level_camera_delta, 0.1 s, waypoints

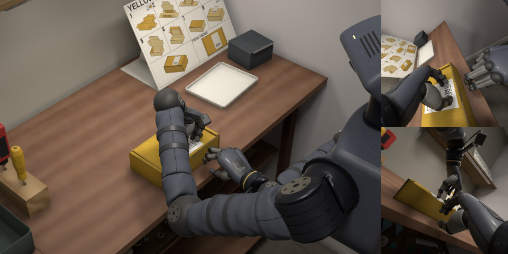R 64 1188 1243, -50 64 59, -41 -77 49, 17, tips 15 31 125, 24 62 126, 7 64 126, -10 40 67, -21 39 60. L 9 1148 1299, -3 100 -3, -51 -4 -86, 33, tips 16 -22 124, 24 -69 125, 6 -69 124, -10 -40 66, -22 -39 60. Base. Camera 1227, 0 64 76, 100 -1 0

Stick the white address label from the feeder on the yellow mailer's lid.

R499500501500500500499t500501500i500500500m499499500r500500499l500501500 L460504534501500499503t500500500i500496501m499497501r500500500l501500500 B500500499
